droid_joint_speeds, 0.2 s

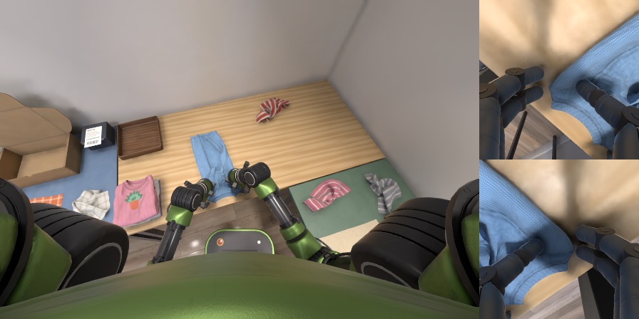R joints -32 -12 114 23 -68 143, 362 7 18, 1 1 -100, -39 -92 -1, 34, tips 0 -26 145, 12 25 146, -12 25 146. L joints -16 -33 128 9 -56 166, 312 143 19, 1 0 -100, 89 -45 1, 33, tips 0 27 146, 12 -24 147, -12 -24 147. Torso joints 643. Base. Head 0 63. Camera 93 0 829, 45 0 -89, 0 -100 0

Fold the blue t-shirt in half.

[-0.03, 0.02, -0.01, -0.02, 0.00, 0.03, 0.79, 0.000, 0.013, 0.000, 0.000, -0.014, 0.000, 0.000, -0.015, 0.000, -0.01, 0.02, -0.02, -0.01, 0.00, 0.01, 0.80, 0.000, -0.014, 0.000, 0.000, 0.018, 0.000, 0.000, 0.018, 0.000, 0.000, 0.000, 0.000, 0.00, 0.00, 0.00]
